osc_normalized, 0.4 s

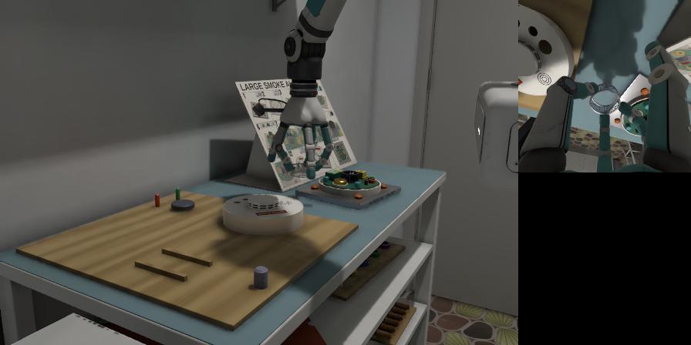R 500 -333 96, 0 1 -100, -67 -74 -1, 45, tips 0 -30 146, 90 -29 145, 18 25 146, -18 25 146, -90 -29 145. Base. Camera 187 655 326, 38 -90 -23, -92 -39 0

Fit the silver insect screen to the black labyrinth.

[-0.286, -0.523, -0.012, 0.000, 0.000, 0.000, 0.62, 0.000, 0.000, 0.000, 0.000, 0.000, 0.000, 0.000, 0.000, 0.000, 0.000, 0.000, 0.000, 0.000, 0.000, 0.000, 0.000, 0.000, 0.000]
